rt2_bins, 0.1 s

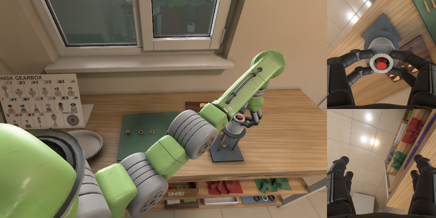R 473 -426 185, 0 0 -100, 64 77 0, 126, tips 18 -74 147, 18 74 147, -18 74 147, -18 -74 147. L 613 -39 226, 0 0 -100, 20 98 0, 27, tips 18 22 129, 18 -22 130, -18 -21 129, -18 22 129. Base. Head 28 46. Camera 105 35 718, 61 33 -72, 47 -88 0

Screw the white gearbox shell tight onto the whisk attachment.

0 128 128 128 128 128 128 0 128 128 128 128 128 128 128 128 128 128 128 128 128 128 128 128 128 108 229 128 128 128 128 128 128 128 128 128 128 128 128 128 128 128 128 128
